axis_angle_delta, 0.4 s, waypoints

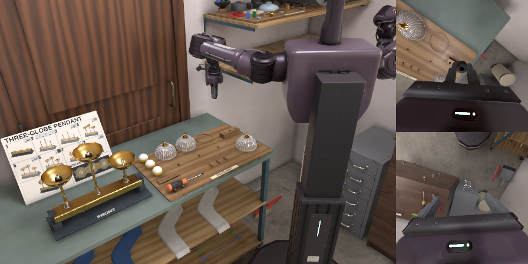R 424 -368 364, -7 -3 -100, 48 88 -6, 110. L 532 422 227, 0 1 -100, 93 -37 0, 24. Base. Camera -1120 360 933, 87 9 -49, 7 -100 -4

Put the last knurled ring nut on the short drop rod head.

right position: 0.0 0.0 0.0; rotation: 0.95 -0.30 -0.02 0.1
left position: 0.0 0.2 1.0; rotation: 0.00 0.00 1.00 11.4; gripper: 0.0
base: 0.0 0.0 0.0
